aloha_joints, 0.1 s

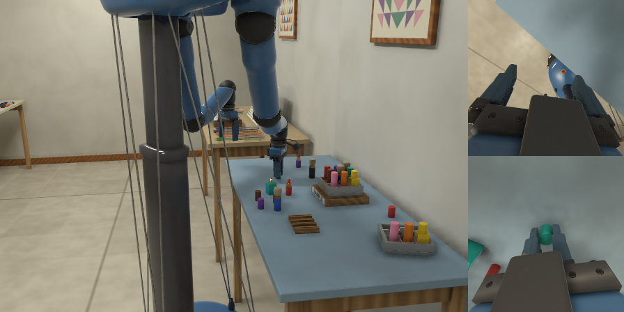R joints -38 29 50 0 -79 -80, 486 103 34, 0 0 -100, 88 48 0, 23. L joints 25 6 108 0 -114 -25, 424 375 162, 0 0 -100, 0 -100 0, 94. Torso joints 786. Base. Camera -768 -1193 625, 59 76 -27, 79 -62 -1
[0.435, 0.100, 1.881, 0.000, -1.981, -0.434, 1.00, -0.667, 0.513, 0.875, -0.002, -1.387, -1.403, 0.24, 0.786, 0.000, 0.000, 0.000]

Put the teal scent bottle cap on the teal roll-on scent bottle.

[0.434, 0.098, 1.886, 0.000, -1.983, -0.434, 1.00, -0.669, 0.423, 1.151, -0.002, -1.571, -1.533, 0.15, 0.786, 0.000, 0.000, 0.000]
